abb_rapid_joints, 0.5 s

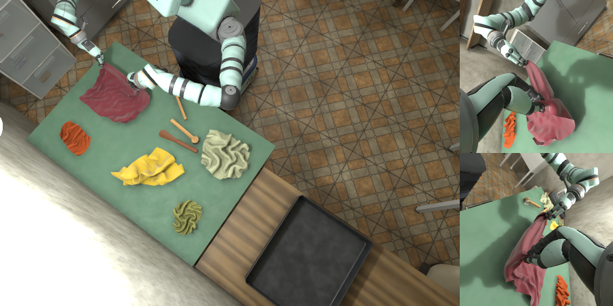R joints 81 77 -25 110 138 -90 -10, 553 -183 103, 18 7 -98, 4 100 8, 0, tips 13 32 105, 18 42 106, 4 39 105. L joints 118 64 -68 109 123 -63 0, 553 16 102, 17 -7 -98, -4 100 -8, 0, tips 9 -33 105, 18 -40 105, 4 -44 106. Torso joints 39. Base. Camera 797 667 1245, -20 -15 -97, -57 82 -1
T_ROB_R: MoveAbsJ [80.6,77.1,-25.2,110.4,138.2,-89.8,-10.4], vmax, fine, tool0;
T_ROB_R: g_MoveTo 0.0;
T_ROB_R: Set_thumb [13.0,31.7,104.9];
T_ROB_R: Set_index [18.1,42.5,105.6];
T_ROB_R: Set_middle [3.8,39.2,105.5];
T_ROB_L: MoveAbsJ [118.0,63.9,-68.4,109.4,123.4,-63.4,-0.5], vmax, fine, tool0;
T_ROB_L: g_MoveTo 0.0;
T_ROB_L: Set_thumb [9.4,-33.2,104.5];
T_ROB_L: Set_index [17.7,-39.6,104.6];
T_ROB_L: Set_middle [4.1,-44.0,106.0];
Set_torso [39.5];
Set_base [0.0,0.0,0.0];

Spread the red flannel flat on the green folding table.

T_ROB_R: MoveAbsJ [70.3,82.5,-23.0,122.4,136.9,-83.9,-9.3], vmax, fine, tool0;
T_ROB_R: Set_thumb [17.5,66.5,85.2];
T_ROB_R: Set_index [14.6,18.3,91.5];
T_ROB_R: Set_middle [4.4,26.9,97.8];
T_ROB_L: MoveAbsJ [115.3,65.3,-71.2,120.7,117.3,-60.2,7.6], vmax, fine, tool0;
T_ROB_L: Set_thumb [17.1,-67.2,85.2];
T_ROB_L: Set_index [15.0,-18.2,92.2];
T_ROB_L: Set_middle [4.2,-29.9,98.1];
